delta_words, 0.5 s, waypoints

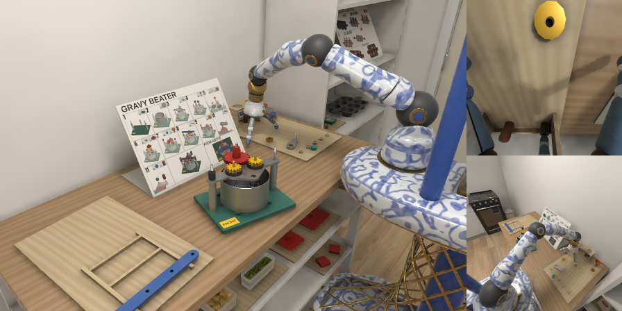R 79 628 1368, -7 100 6, -95 -4 -32, 142, tips 0 -109 127, 96 55 128, -95 55 129. Base. Camera 1526, 0 47 88, 100 0 0

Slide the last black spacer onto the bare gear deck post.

R right 1 down 7 near 2 ccw 1t500500500i500500500m500501499 B500500500
